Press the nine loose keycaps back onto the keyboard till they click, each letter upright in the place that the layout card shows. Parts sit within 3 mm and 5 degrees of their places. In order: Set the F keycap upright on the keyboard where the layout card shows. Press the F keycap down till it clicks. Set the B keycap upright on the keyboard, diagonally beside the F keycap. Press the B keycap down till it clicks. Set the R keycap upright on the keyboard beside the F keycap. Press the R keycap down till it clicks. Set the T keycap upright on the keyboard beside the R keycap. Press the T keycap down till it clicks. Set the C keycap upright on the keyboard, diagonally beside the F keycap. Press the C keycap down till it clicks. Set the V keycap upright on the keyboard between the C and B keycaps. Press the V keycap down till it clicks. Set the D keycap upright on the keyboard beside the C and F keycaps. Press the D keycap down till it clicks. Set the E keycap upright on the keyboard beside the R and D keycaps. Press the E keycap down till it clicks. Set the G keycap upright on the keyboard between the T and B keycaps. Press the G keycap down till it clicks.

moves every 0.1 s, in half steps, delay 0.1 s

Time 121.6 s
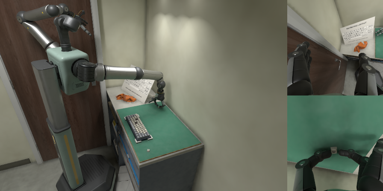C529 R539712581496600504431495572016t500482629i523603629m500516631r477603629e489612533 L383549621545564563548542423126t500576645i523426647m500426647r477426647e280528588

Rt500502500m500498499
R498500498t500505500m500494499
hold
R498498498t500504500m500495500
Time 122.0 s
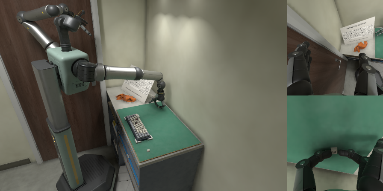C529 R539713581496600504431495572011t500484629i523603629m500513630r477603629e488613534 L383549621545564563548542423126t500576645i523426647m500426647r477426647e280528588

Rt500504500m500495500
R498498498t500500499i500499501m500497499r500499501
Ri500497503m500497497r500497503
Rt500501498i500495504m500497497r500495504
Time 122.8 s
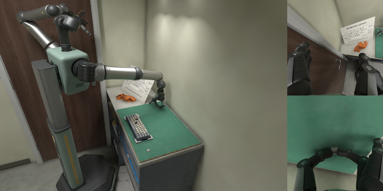C529 R540712581496600504431495572008t500485629i523597634m500511631r477597634e488612534 L383549621545564563548542423126t500576645i523426647m500426647r477426647e280528588

R498492498
R496492496
R493490489500498500500
R487486483500492500500
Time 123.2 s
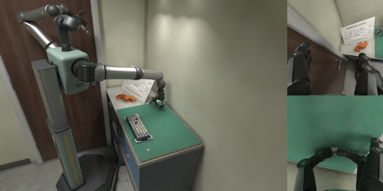C529 R539711581496600503430495572008t500485629i523593637m500511631r477593637e490611532 L383549621545564563548542423126t500576645i523426647m500426647r477426647e280528588

R474482468500482500500
R460480453500474502500
R445476433500464502500
R432476422502456502500
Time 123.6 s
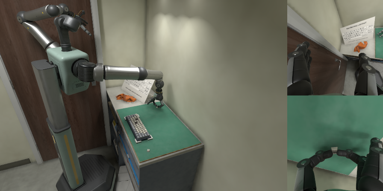C529 R533707573496600503420496560008t500485629i523593637m500511631r477593637e500604511 L383549621545564563548542423126t500576645i523426647m500426647r477426647e280528588

R424478418500452504500
R422480418500452504500
R424482418500452502500
R426484418500452502500
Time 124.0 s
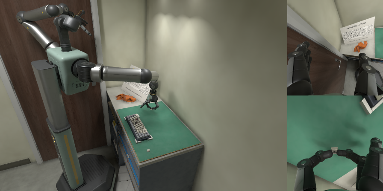C529 R518702555496600502404495528008t500485629i523593637m500511631r477593637e503599487 L383549621545564563548542423126t500576645i523426647m500426647r477426647e280528588

R426488418500450504500
R428490418500452504500
R430492422500454502500
R432498424500456502500
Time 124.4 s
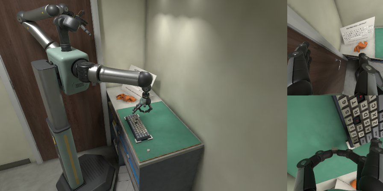C529 R502699537495600500401495491008t500485629i523593637m500511631r477593637e501597469 L383549621545564563548542423126t500576645i523426647m500426647r477426647e280528588

R443504437498464502500
R456510450498472502500
R474512472500482500500
R489512489500492500500
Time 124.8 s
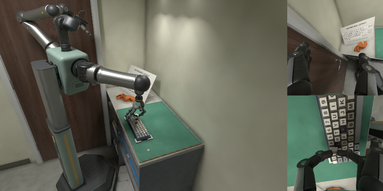C529 R491701525495600498406495466008t500485629i523593637m500511631r477593637e499598460 L383549621545564563548542423126t500576645i523426647m500426647r477426647e280528588

R496506496
hold
hold
hold
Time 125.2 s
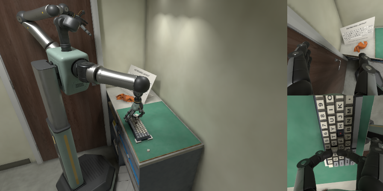C529 R491702524495600498407495464008t500485629i523593637m500511631r477593637e499599460 L383549621545564563548542423126t500576645i523426647m500426647r477426647e280528588

hold
R498500500
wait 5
R500500500
hold
hold
hold
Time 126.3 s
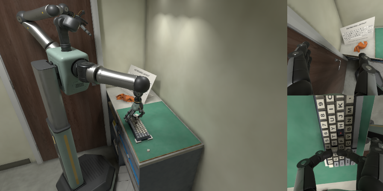C529 R491702524495600498407495464008t500485629i523593637m500511631r477593637e499599461 L383549621545564563548542423126t500576645i523426647m500426647r477426647e280528588

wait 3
R496502498
R496506498
R498508498
R498510498
R498510498
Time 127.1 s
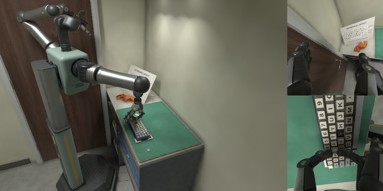C529 R491704524495600498407495464008t500485629i523593637m500511631r477593637e499600461 L383549621545564563548542423126t500576645i523426647m500426647r477426647e280528588

R498506500
R498502500
Rt500502499
Rt500501500m500499500
